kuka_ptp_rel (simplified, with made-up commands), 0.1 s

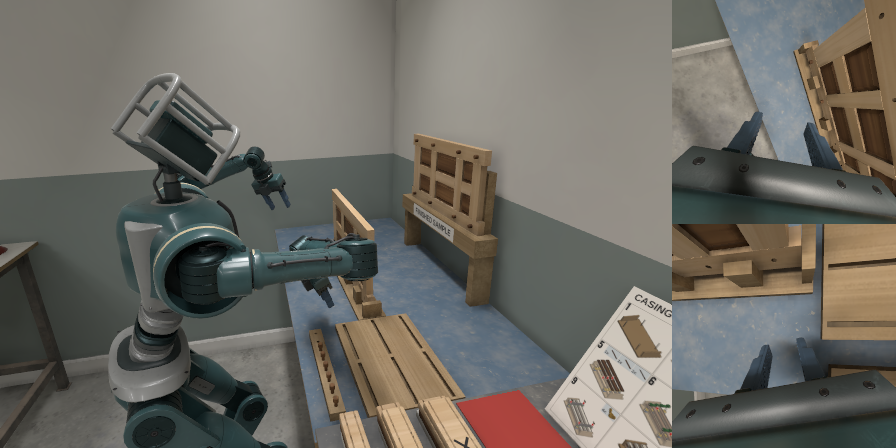R joints 87 11 -106 107 60 -76 106, 417 30 75, 36 6 -93, -4 -100 -8, 35. L joints 87 86 -64 122 84 -94 79, 407 401 294, 40 10 -91, 66 -72 21, 59. Torso joints 335. Base. Camera -16 -929 692, 42 85 -33, 89 -45 -3

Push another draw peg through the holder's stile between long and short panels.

R: PTP_REL {A1 -0.33, A2 2.19, A3 1.40, A4 -0.17, A5 4.71, A6 0.26, A7 -3.08}
